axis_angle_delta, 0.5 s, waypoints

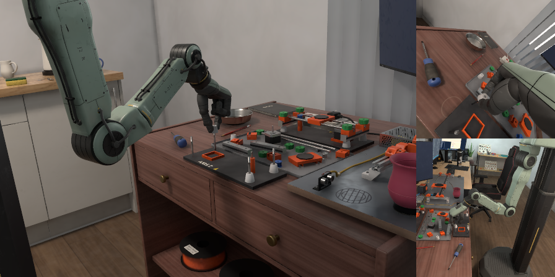R 533 171 95, 1 -1 -100, 95 33 1, 5, tips 20 40 148, 21 73 150, 8 53 75, -14 51 67. Base. Camera -92 -809 412, 50 81 -30, 84 -54 -6

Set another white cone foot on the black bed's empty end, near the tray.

position: 0.0 0.0 -2.3; rotation: 0.51 -0.85 -0.13 0.1; gripper: 0.0; thumb: 0.2 1.7 -0.5; index: 0.2 -1.6 -0.5; middle: 0.0 0.0 0.0; ring: 0.0 0.0 0.0
base: 0.0 0.0 0.0
